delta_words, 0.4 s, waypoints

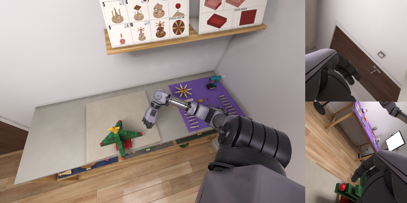R -37 768 315, -47 88 -5, -6 -9 -99, 26, tips 15 18 124, 23 74 125, 5 44 74, -11 40 66, -27 37 59. L -422 549 -168, -63 72 27, 57 67 -47, 42, tips 15 -18 124, 23 -76 125, 5 -75 125, -13 -76 122, -34 -76 109. Base. Head -60 58. Camera 944, 0 84 54, 100 0 0

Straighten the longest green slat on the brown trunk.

R right 29 up 43 away 50 tipaway 0 close 1t500500500i500500501m500500500r500500500l500500500 L right 0 tipaway 0 close 1t500500500i500500500m500501500r500500500l500500500 B500500500
